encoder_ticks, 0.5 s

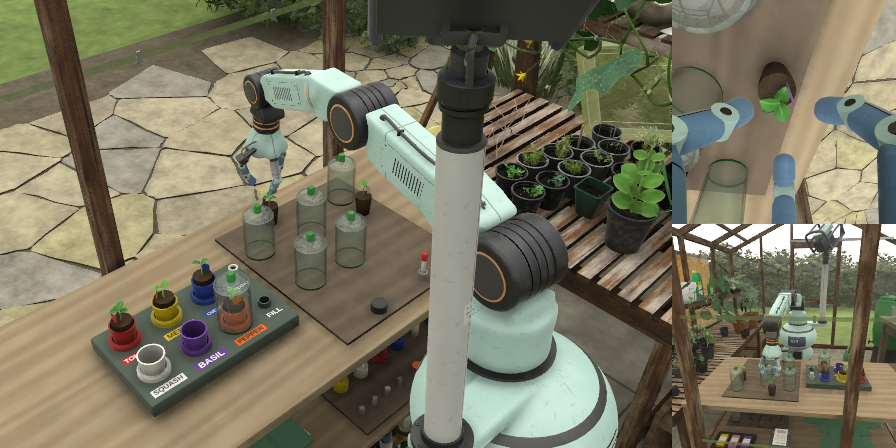R joints 7 68 38 0 64 9, 716 -92 135, 9 -3 -100, 96 -26 10, 50, tips 0 -33 146, 29 16 147, -28 16 147. Torso joints 320. Base. Camera -423 753 1076, 58 -55 -60, -68 -73 1
2128,2819,2484,2044,2781,2145,50,0,-33,146,29,16,147,-28,16,147,320,0,0,2048

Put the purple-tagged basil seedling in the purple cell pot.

2129,2831,2479,2044,2772,2140,50,0,-33,146,29,16,147,-28,17,147,320,0,0,2048
